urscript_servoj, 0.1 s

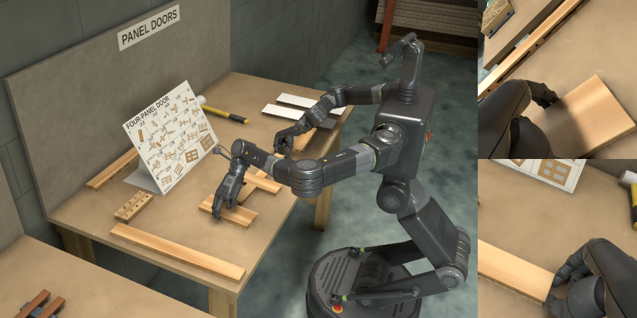R joints 71 18 -80 113 32 -88 99, 443 63 15, 3 31 -95, 100 -8 0, 3, tips 14 33 124, 16 60 125, 7 44 74, -10 40 66, -22 39 59. L joints 97 62 -104 92 58 -96 117, 493 477 16, 0 0 -100, -8 -100 0, 74, tips 15 -4 125, 24 -93 125, 6 -93 125, -10 -43 56, -22 -42 51. Torso joints 267. Base. Camera -97 1596 1100, 36 -74 -57, -90 -44 1
servoj([1.2411, 0.3077, -1.3984, 1.9785, 0.5625, -1.5372, 1.7339]) # right
rq_move(246) # right
set_thumb([0.014, 0.033, 0.124]) # right
set_index([0.016, 0.060, 0.125]) # right
set_middle([0.007, 0.044, 0.074]) # right
set_ring([-0.010, 0.040, 0.066]) # right
set_little([-0.022, 0.039, 0.059]) # right
servoj([1.6872, 1.0784, -1.8104, 1.6042, 1.0065, -1.6688, 2.0434]) # left
rq_move(58) # left
set_thumb([0.015, -0.004, 0.125]) # left
set_index([0.024, -0.093, 0.125]) # left
set_middle([0.006, -0.093, 0.125]) # left
set_ring([-0.010, -0.043, 0.056]) # left
set_little([-0.022, -0.042, 0.051]) # left
set_torso([0.267])
set_base([0.000, 0.000, 0.0000])

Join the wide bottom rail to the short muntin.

servoj([1.2412, 0.3059, -1.3983, 1.9777, 0.5622, -1.5355, 1.7340]) # right
rq_move(255) # right
set_thumb([0.016, 0.045, 0.121]) # right
set_index([0.018, 0.048, 0.121]) # right
set_middle([0.007, 0.044, 0.071]) # right
set_ring([-0.010, 0.040, 0.063]) # right
set_little([-0.021, 0.039, 0.056]) # right
servoj([1.6880, 1.0793, -1.8086, 1.6044, 1.0105, -1.6669, 2.0416]) # left
rq_move(54) # left
set_thumb([0.015, -0.003, 0.125]) # left
set_index([0.024, -0.094, 0.125]) # left
set_middle([0.006, -0.094, 0.125]) # left
set_base([0.000, 0.000, 0.0002])
